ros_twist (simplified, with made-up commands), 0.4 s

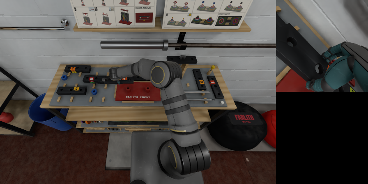R 552 284 105, 1 0 -100, 100 -1 1, 47, tips 14 9 104, 18 67 105, 4 71 105. Base. Head 0 57. Camera 11 157 787, 54 0 -84, 0 -100 0

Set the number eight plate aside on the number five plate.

twist: {linear: {x: 0.001, y: 0.004, z: -0.002}, angular: {x: 0.00, y: 0.00, z: 0.00}}
gripper: {position: 0.032}
thumb: {thumb_x: 0.000, thumb_y: 0.000, thumb_z: 0.000}
index: {index_x: 0.000, index_y: 0.000, index_z: 0.000}
middle: {middle_x: 0.000, middle_y: 0.000, middle_z: 0.000}
cmd_vel: {linear: {x: 0.066, y: 0.235}, angular: {z: -0.002}}
head: {pan: 0.00, tilt: 0.00}
